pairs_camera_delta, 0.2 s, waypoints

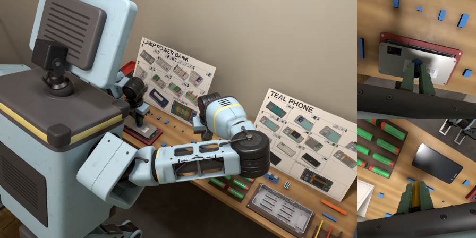R 111 84 1180, 1 66 75, -100 7 -5, 13. L -180 11 1356, 1 66 75, 81 43 -39, 11. Base. Camera 1075, -1 -67 -75

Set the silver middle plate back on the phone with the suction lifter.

R: position x=+0 y=+0 z=+0 grip=-13 | L: position x=+4 y=+5 z=+0 rotation rx=-0.1 ry=+0.2 rz=-0.1 grip=-3 | base forward=+0 left=+0 turn_left=+0.0
